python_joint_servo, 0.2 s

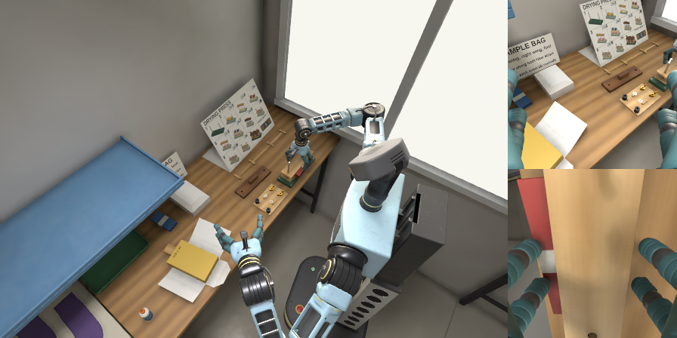R joints 77 86 -86 122 -95 84 -131, 377 -357 72, -1 -1 -100, 97 -23 0, 75, tips 19 -47 131, 19 44 131, -19 42 131, -19 -46 131. L joints 15 56 36 132 -71 80 -98, 394 238 403, 58 -75 -33, -79 -61 -1, 112, tips 19 66 131, 19 -66 131, -19 -66 131, -19 66 131. Torso joints 651. Base. Camera 168 610 1231, 26 -56 -78, -91 -41 -1
right.servo_j([1.352, 1.509, -1.500, 2.125, -1.663, 1.458, -2.293])
right.gripper.move(0.075)
right.move_thumb(0.019, -0.047, 0.131)
right.move_index(0.019, 0.044, 0.131)
right.move_middle(-0.019, 0.042, 0.131)
right.move_ring(-0.019, -0.046, 0.131)
left.servo_j([0.262, 0.978, 0.622, 2.297, -1.233, 1.390, -1.713])
left.gripper.move(0.112)
left.move_thumb(0.019, 0.066, 0.131)
left.move_index(0.019, -0.066, 0.131)
left.move_middle(-0.019, -0.066, 0.131)
left.move_ring(-0.019, 0.066, 0.131)
torso.move(0.651)
base.move(0.000, 0.000, 0.000)

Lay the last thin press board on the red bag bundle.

right.servo_j([1.351, 1.510, -1.501, 2.127, -1.665, 1.456, -2.292])
right.gripper.move(0.069)
right.move_thumb(0.019, -0.043, 0.131)
right.move_index(0.019, 0.038, 0.131)
right.move_middle(-0.019, 0.037, 0.131)
right.move_ring(-0.019, -0.039, 0.131)
left.servo_j([0.262, 0.979, 0.622, 2.298, -1.233, 1.389, -1.713])
